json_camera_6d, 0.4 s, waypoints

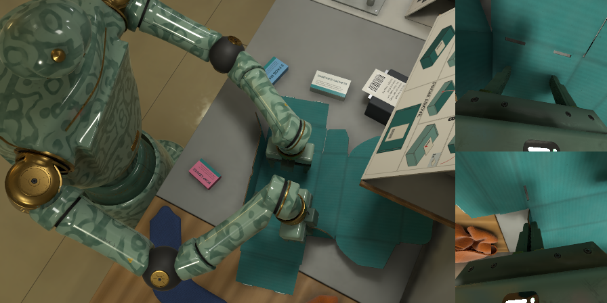R 191 182 1089, 41 43 80, 24 -90 37, 3. L 162 37 1213, 10 37 92, 97 17 -17, 78. Base. Camera 1161, -10 -38 -92
{"right": {"position": [0.191, 0.182, 1.089], "rotation": [-0.879, -0.035, 0.476, 0.235, -0.900, 0.368], "gripper": 0.003}, "left": {"position": [0.162, 0.037, 1.213], "rotation": [0.222, -0.913, 0.343, 0.970, 0.171, -0.172], "gripper": 0.078}, "base": [0.000, 0.000, 0.000]}

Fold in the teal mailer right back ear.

{"right": {"position": [0.148, 0.181, 1.121], "rotation": [-0.835, 0.014, 0.550, 0.223, -0.906, 0.361], "gripper": 0.004}, "left": {"position": [0.163, 0.040, 1.222], "rotation": [0.220, -0.914, 0.341, 0.972, 0.175, -0.157], "gripper": 0.080}, "base": [0.000, 0.000, 0.000]}
